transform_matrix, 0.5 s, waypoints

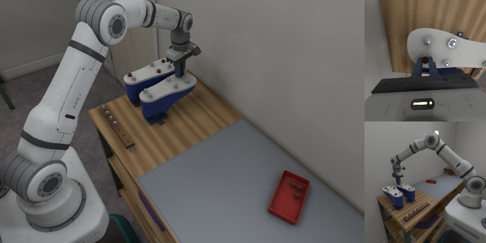R 660 245 154, 0 0 -100, -98 -22 0, 16. Base. Camera 148 -484 810, 40 55 -73, 82 -57 2
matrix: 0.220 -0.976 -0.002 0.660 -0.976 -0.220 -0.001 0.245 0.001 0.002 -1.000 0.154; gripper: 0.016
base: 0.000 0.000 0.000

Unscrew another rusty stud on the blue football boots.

matrix: 0.727 -0.687 0.002 0.660 -0.687 -0.727 0.000 0.243 0.002 -0.002 -1.000 0.155; gripper: 0.000
